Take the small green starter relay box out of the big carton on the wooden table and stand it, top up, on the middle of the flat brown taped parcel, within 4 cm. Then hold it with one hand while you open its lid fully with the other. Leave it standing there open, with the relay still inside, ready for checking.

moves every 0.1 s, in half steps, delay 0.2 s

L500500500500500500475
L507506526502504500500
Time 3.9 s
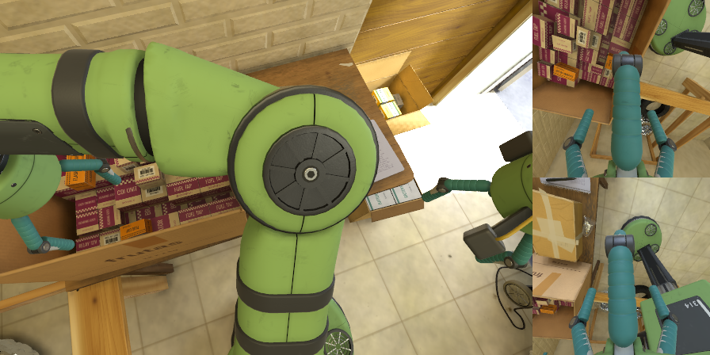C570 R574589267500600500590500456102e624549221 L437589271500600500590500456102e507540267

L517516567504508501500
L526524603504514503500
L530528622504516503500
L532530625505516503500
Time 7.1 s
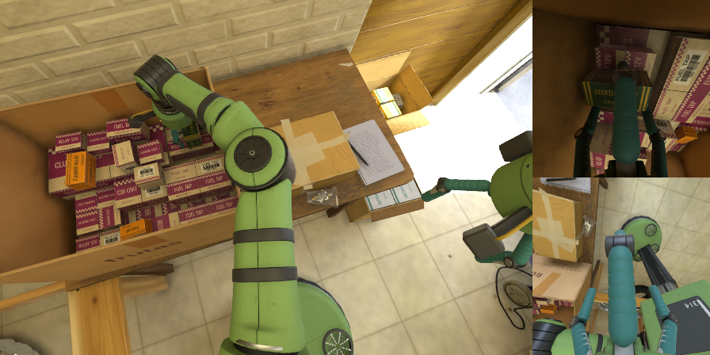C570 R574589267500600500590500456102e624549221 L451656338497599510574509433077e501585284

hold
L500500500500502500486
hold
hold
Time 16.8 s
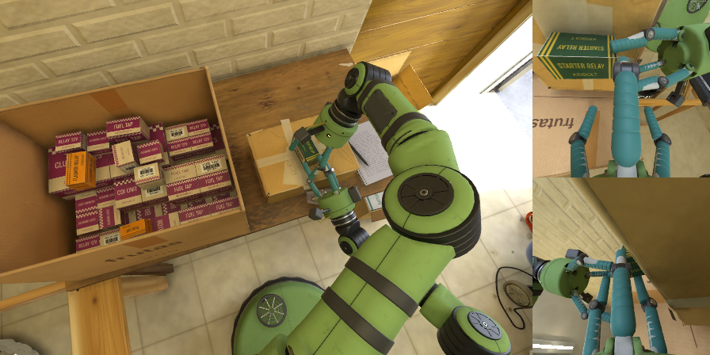C570 R538655316457472586488596525047e599635219 L531648312467590471582512444091e550571264

L488516510
L491502513
L497492505
L500486502
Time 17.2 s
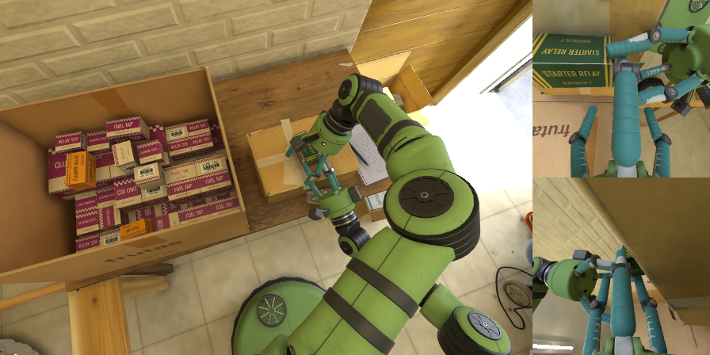C570 R537655316457472586488596525046e599635219 L529652312467590471582512444091e551573264

L500478502
L502474502
L501470504
L500464508
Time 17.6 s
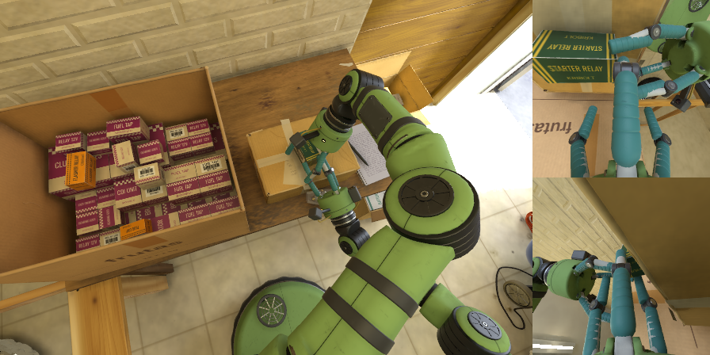C570 R537655316457472586488596525047e599635219 L529649312467590472582512444091e550572264

L500456512
L494450517
L489448522e474478515
L483448533e465486523
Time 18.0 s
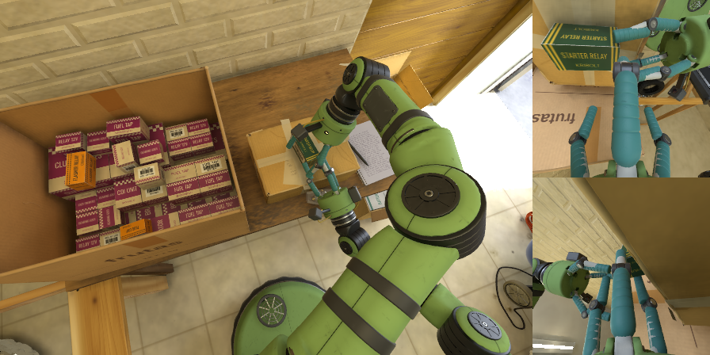C570 R537655316457472586488596525047e599635219 L529643314467590472582512444091e550570264

L477452542e462500529
L471464553507498504500e467518532
L465480562515500507500
L461496572524500513500
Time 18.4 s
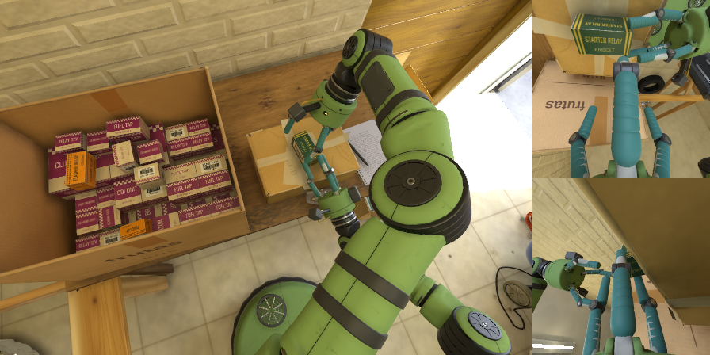C570 R538655316457472586488596525047e599636219 L526634320467590472582512444091e545568267

L458508575529500516500
L458524577535500517500
L461538574537500518500
L468550559537500518500
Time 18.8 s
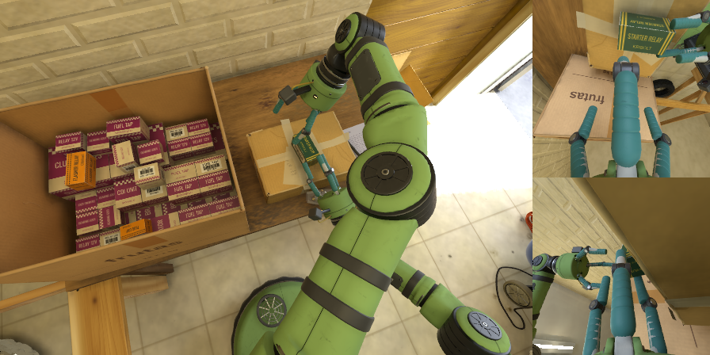C570 R537655316457472586488596525046e599635219 L519634332461591484581526447091e540572271

L477552544535500517500
L487544526530502514500
L493532513522502511500
L497518504513500507500
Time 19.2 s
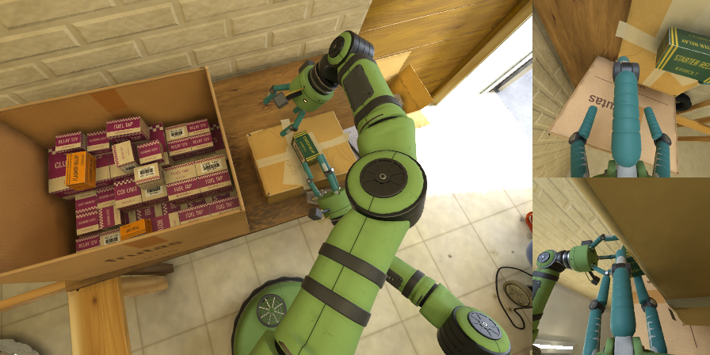C570 R537655316457472586488596525046e599635219 L514642342451587503577544454091e541578272

L500510500
hold
hold
hold
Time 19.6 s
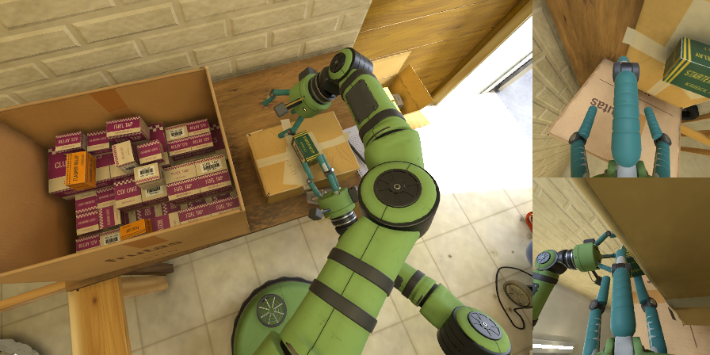C570 R537655316457472586488596525047e599635219 L513645343448585510575551458091e545581269

L518500473489502494500
L533500447476500489500
L547498428467500483500e509466487
L550498422465500483500
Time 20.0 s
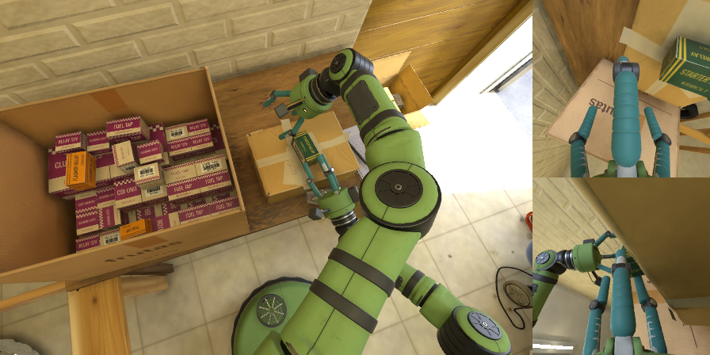C570 R537655316457472586488596525046e599635219 L515645341450586507576548456091e546581269

L551498420463500480500
L551500420463500482500
L548498422463500482500
L546500424465500483500
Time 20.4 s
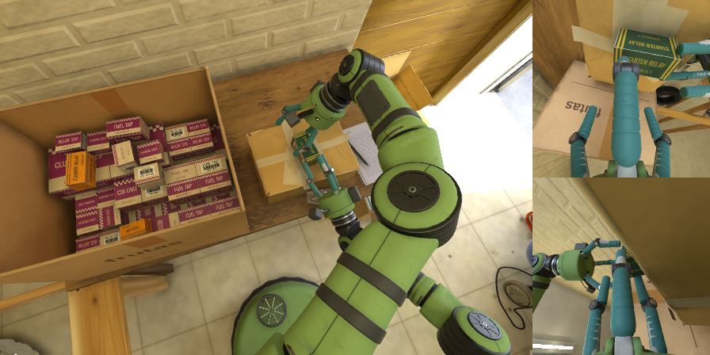C570 R537655316457472586488596525047e599635219 L523645327459590489580530448091e548575267

L534512431476498487500
L520528443487498493500
L504540462
L492542480
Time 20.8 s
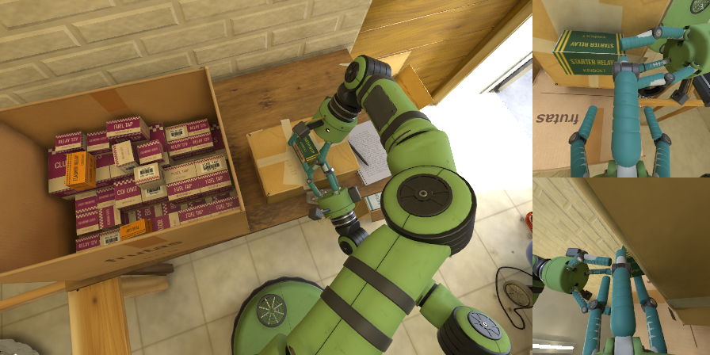C570 R537655316457472586488596525047e599635219 L531647314467590472582512444091e551573263

L486532499
L485518511
L491506513
L495500507
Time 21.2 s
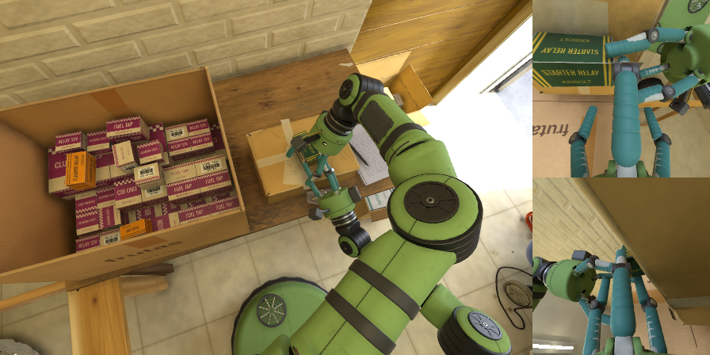C570 R537655316457472586488596525047e599635219 L529653312468590471582512444091e552575263

L497496505
L497490505
L497484504
L499478504e496482499
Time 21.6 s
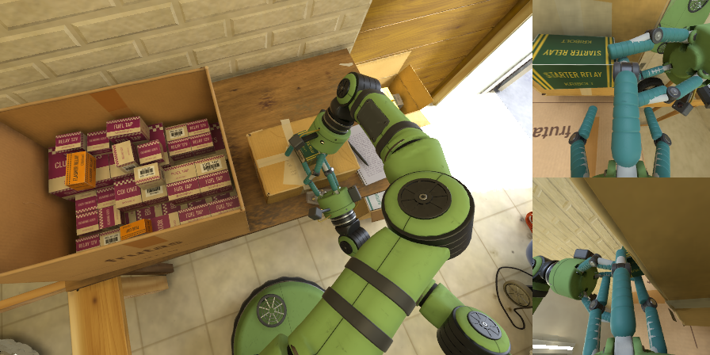C570 R537655316457472586488596525047e599635219 L529653312468590471582511443090e551576264

L499472504
L501468506
L500462510
L499458514
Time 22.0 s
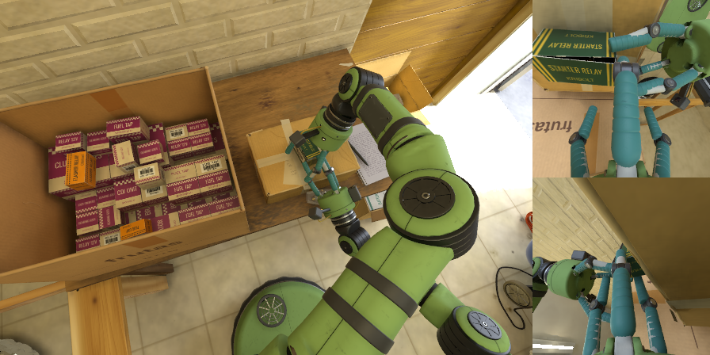C570 R537654316457472586488596525047e599635219 L529649312468590471582511444091e551573264

L500468512
hold
L499494504
hold
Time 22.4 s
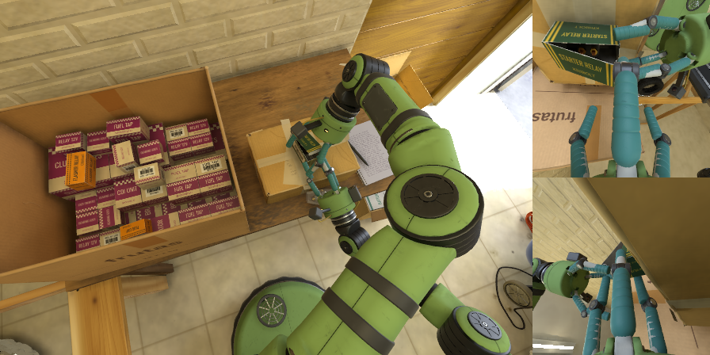C570 R538654316457472586487596525047e599635219 L529643314468590471582511444090e550571264

hold
L493480513502502500500
L489462526
L482448541502502500500
L476452548
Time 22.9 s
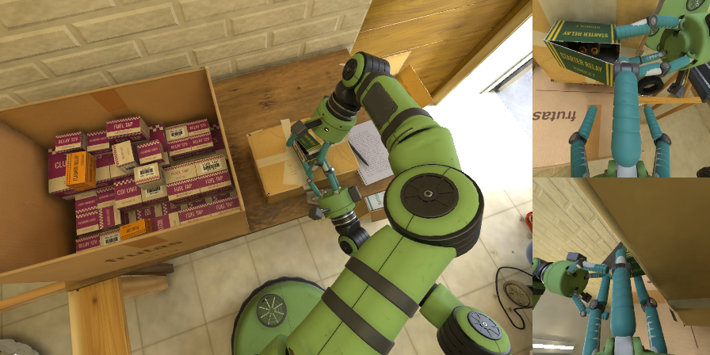C570 R538654316457472586487596525047e599635219 L529642314468590471582511444090e549570264

L468466559507500504500
L462480566515498509500
L459494573526498513500
L458506575531500517500
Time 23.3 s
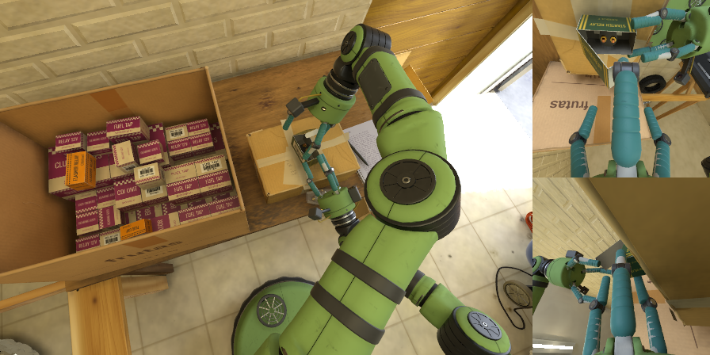C570 R537654316457472586488596525047e599635219 L525634322467590473581512443090e543570269

L460524576535500517500
L461538572537500518500
L469550561537500518500
L477552544535502517500e530526484
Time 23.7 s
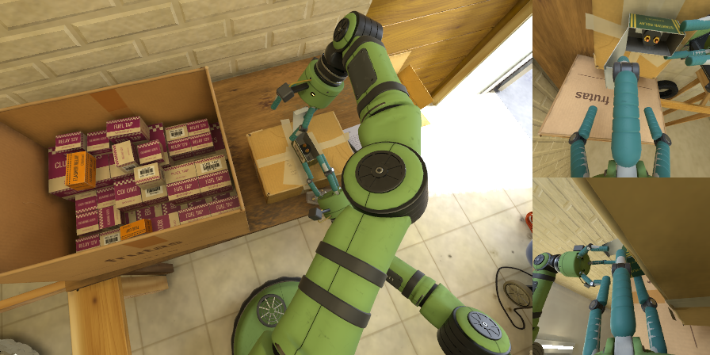C570 R538655316457472586488596525046e599635219 L518634335459590487580528447091e538574273

L489544526530502514500e535516480
L495532513522500511500e530512482
L499518504513500507500
L498510502
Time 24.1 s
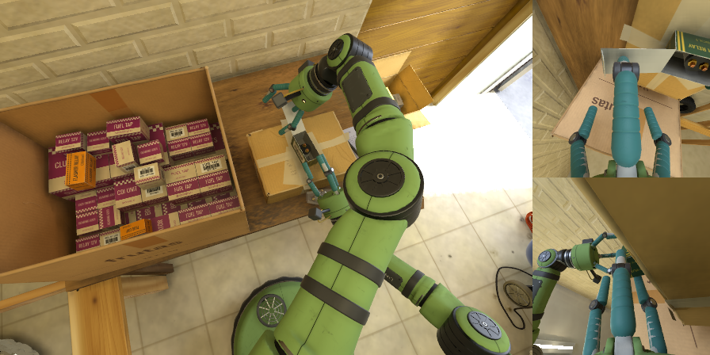C570 R537655316457472586488596525046e599635219 L513643344451587506576546454091e541579272

L500504500
hold
hold
R500500500500500500525 L500476500
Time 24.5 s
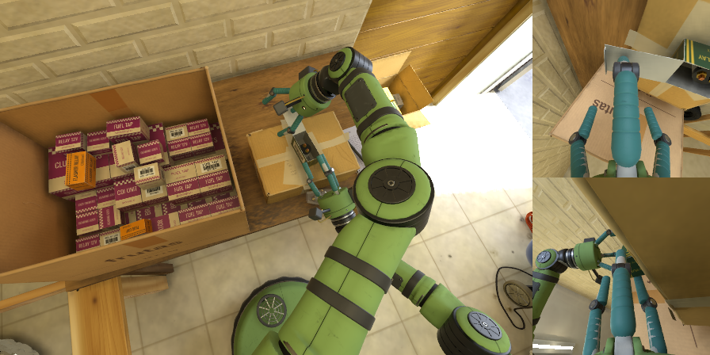C570 R538655316457472586488596525046e599635219 L513645344448585510575551457091e544581270

L500448500500500500512
R500500498 L500416500
R501500494 L500400498
R510500482 L500394500
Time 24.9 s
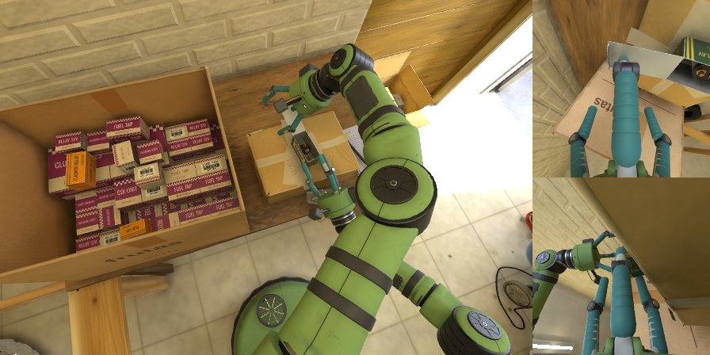C570 R538655316457472586488596525063e599635219 L513642344448585511574551457095e544579270

R517498465 L500398500
R532486441 L500414500
R540470420500500500530 L500430500
R544460411 L500450498
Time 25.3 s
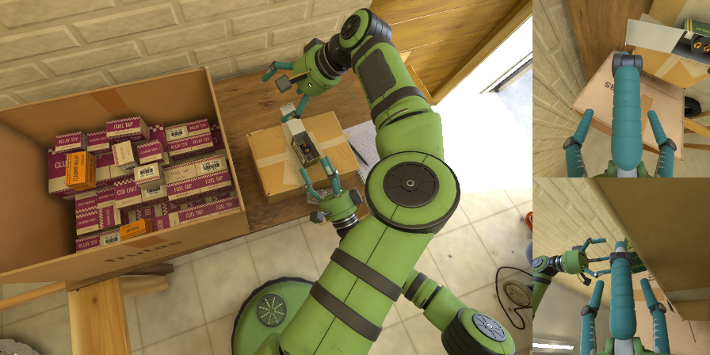C570 R539654312457473586488596525072e607638216 L513622344448585511575551457102e544569268

R541458417 L500462498
R528470444 L498478500
R512484472
R501496494
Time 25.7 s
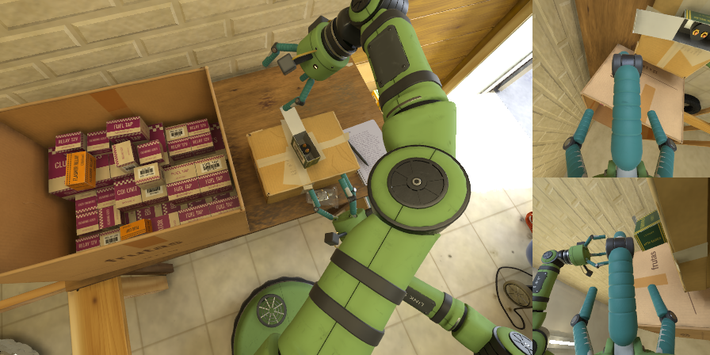C570 R546648297457473586488596524102e624641206 L513613344448585510575551457102e542566268

hold
hold
hold
hold
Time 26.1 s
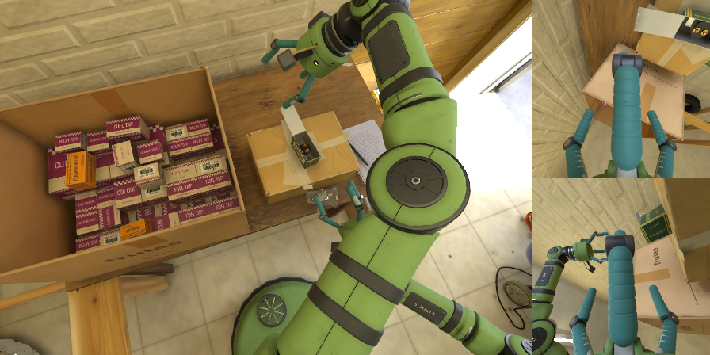C570 R547647296457473586488596524102e624641205 L513613344448585510575551457102e542566268

R500500500
hold
hold
hold
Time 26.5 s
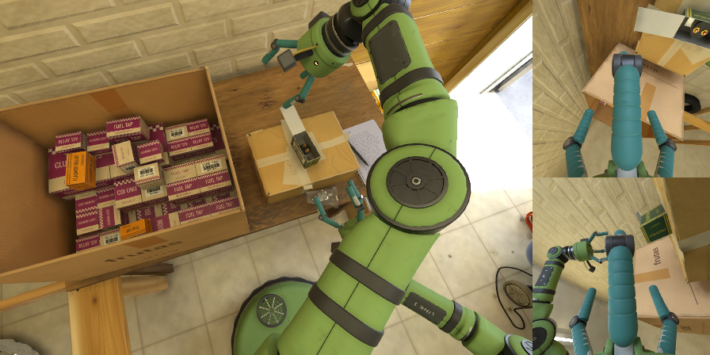C570 R547647296457472586488596525102e624641206 L513613344448585510575551457102e542566268

hold
hold
hold
hold
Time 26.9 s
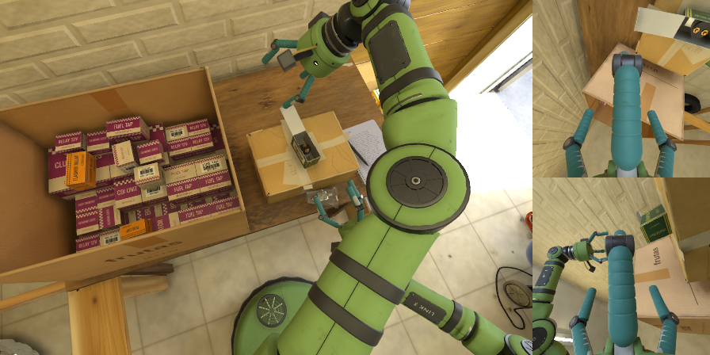C570 R547647296457472586488596525102e624641206 L513613344448585510575551457102e542566268

hold
hold
hold
hold
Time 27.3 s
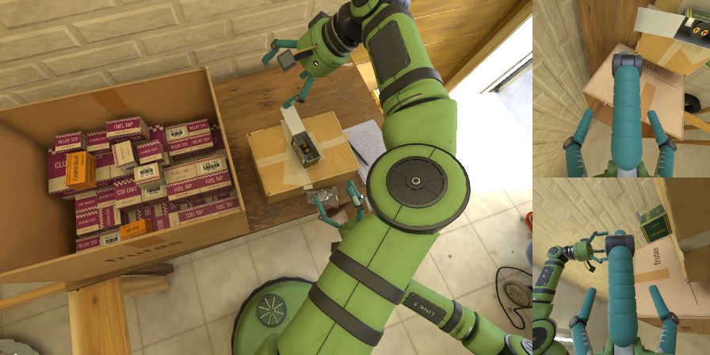C570 R547647296457472586488596525102e624641206 L513613344448585510575551457102e542566268

done
